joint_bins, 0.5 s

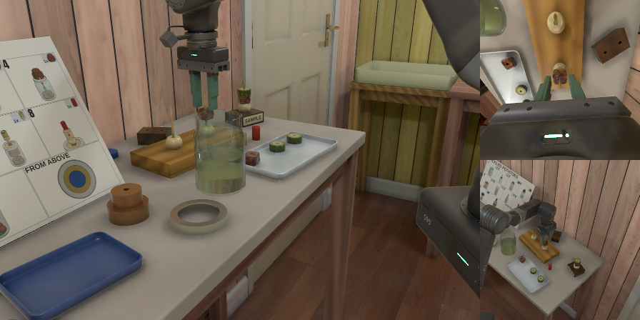R joints 24 47 61 0 73 -73, 588 -309 106, -1 0 -100, 75 -66 -1, 35. Torso joints 435. Camera 551 628 340, -4 -93 -37, -100 5 -2

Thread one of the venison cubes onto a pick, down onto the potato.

129 127 129 129 127 127 35 128
